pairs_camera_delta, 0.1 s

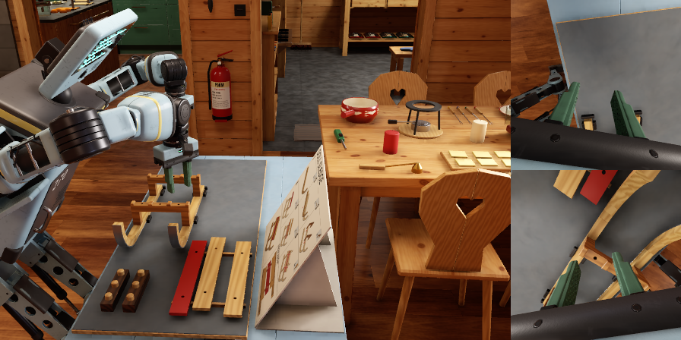R -205 40 1363, 2 91 42, -73 30 -62, 44. L -268 -143 1761, 1 91 41, 92 16 -36, 44. Base. Camera 777, -1 -91 -42

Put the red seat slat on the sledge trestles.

R: position x=+15 y=+27 z=-53 rotation rx=+0.1 ry=+9.7 rz=+4.6 | L: position x=+0 y=+0 z=+0 | base forward=+0 left=+0 turn_left=+0.0
